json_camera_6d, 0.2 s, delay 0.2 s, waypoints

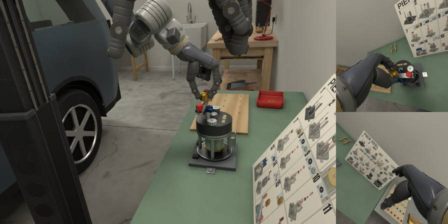R 5 -68 245, 8 91 42, 99 -4 -11, 96, tips 15 -12 123, 21 106 124, 4 106 125, -13 107 122, -28 104 102. L 97 -50 665, 8 91 42, -99 13 -9, 16, tips 16 -31 124, 24 -62 125, 6 -62 125, -10 -43 56, -22 -42 51. Base. Camera 1288, -8 -91 -42
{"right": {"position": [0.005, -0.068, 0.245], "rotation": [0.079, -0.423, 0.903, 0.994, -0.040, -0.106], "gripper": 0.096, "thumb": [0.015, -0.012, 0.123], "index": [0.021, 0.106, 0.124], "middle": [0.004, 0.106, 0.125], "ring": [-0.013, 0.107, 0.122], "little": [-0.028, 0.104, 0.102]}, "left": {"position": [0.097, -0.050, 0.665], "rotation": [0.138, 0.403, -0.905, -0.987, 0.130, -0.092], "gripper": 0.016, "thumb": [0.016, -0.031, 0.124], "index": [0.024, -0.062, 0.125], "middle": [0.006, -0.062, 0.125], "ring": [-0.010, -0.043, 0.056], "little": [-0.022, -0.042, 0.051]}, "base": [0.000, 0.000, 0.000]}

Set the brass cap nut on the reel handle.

{"right": {"position": [0.005, -0.068, 0.245], "rotation": [0.080, -0.423, 0.903, 0.993, -0.041, -0.107], "gripper": 0.096, "thumb": [0.015, -0.012, 0.123], "index": [0.021, 0.106, 0.124], "middle": [0.004, 0.106, 0.125], "ring": [-0.013, 0.107, 0.122], "little": [-0.028, 0.104, 0.102]}, "left": {"position": [0.096, -0.048, 0.665], "rotation": [0.137, 0.403, -0.905, -0.987, 0.130, -0.091], "gripper": 0.002, "thumb": [0.017, -0.044, 0.120], "index": [0.023, -0.055, 0.123], "middle": [0.006, -0.056, 0.123], "ring": [-0.010, -0.042, 0.056], "little": [-0.021, -0.042, 0.051]}, "base": [0.000, 0.000, 0.000]}
